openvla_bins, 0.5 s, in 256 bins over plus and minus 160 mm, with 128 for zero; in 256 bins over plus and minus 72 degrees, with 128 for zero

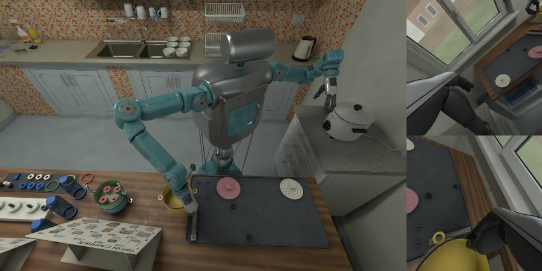R -65 305 798, -16 46 87, 53 79 -31, 0, tips 14 38 124, 21 49 125, 4 53 124. L 606 -162 938, 1 67 74, -6 -74 67, 96, tips 15 12 123, 21 -106 124, 4 -106 125. Base. Camera 991, 0 -67 -74

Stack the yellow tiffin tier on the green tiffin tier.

39 102 114 128 127 127 0 128 128 128 128 128 128 128 128 128 128 128 128 128 128 128 255 128 128 128 128 128 128 128 128 128 128 128 128
